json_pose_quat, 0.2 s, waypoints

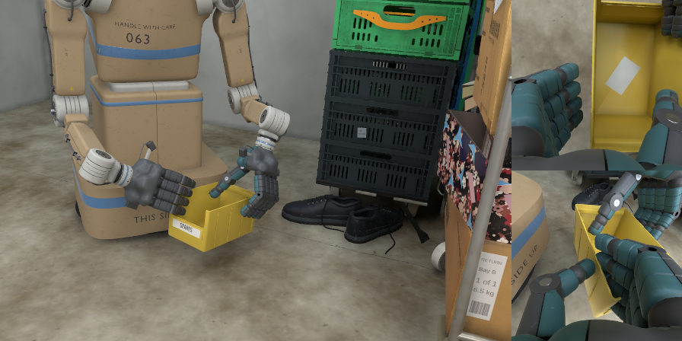R 433 4 227, -7 87 -48, 95 20 23, 0, tips 0 -15 178, 43 8 182, 14 8 182, -14 8 182, -43 8 182. L 503 170 206, 18 -42 -89, -86 -51 6, 119, tips 0 108 174, 43 -37 184, 14 -37 184, -14 -37 184, -43 -37 184. Camera 1664 -363 828, -83 41 -37, 42 91 5
{"right": {"position": [0.433, 0.004, 0.227], "rotation": [0.326, -0.498, -0.701, -0.392], "gripper": 0.000, "thumb": [0.000, -0.015, 0.178], "index": [0.043, 0.008, 0.182], "middle": [0.014, 0.008, 0.182], "ring": [-0.014, 0.008, 0.182], "little": [-0.043, 0.008, 0.182]}, "left": {"position": [0.503, 0.170, 0.206], "rotation": [0.141, 0.847, -0.477, 0.187], "gripper": 0.119, "thumb": [0.000, 0.108, 0.174], "index": [0.043, -0.037, 0.184], "middle": [0.014, -0.037, 0.184], "ring": [-0.014, -0.037, 0.184], "little": [-0.043, -0.037, 0.184]}}

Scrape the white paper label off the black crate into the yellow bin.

{"right": {"position": [0.442, 0.006, 0.192], "rotation": [0.343, -0.489, -0.688, -0.413], "thumb": [0.000, -0.003, 0.175], "index": [0.043, 0.001, 0.179], "middle": [0.014, -0.006, 0.175], "ring": [-0.014, -0.004, 0.175], "little": [-0.043, -0.003, 0.176]}, "left": {"position": [0.503, 0.176, 0.237], "rotation": [0.141, 0.847, -0.478, 0.187], "gripper": 0.108, "thumb": [0.000, 0.069, 0.180], "index": [0.043, -0.065, 0.183], "middle": [0.014, -0.065, 0.183], "ring": [-0.014, -0.065, 0.183], "little": [-0.043, -0.065, 0.183]}}
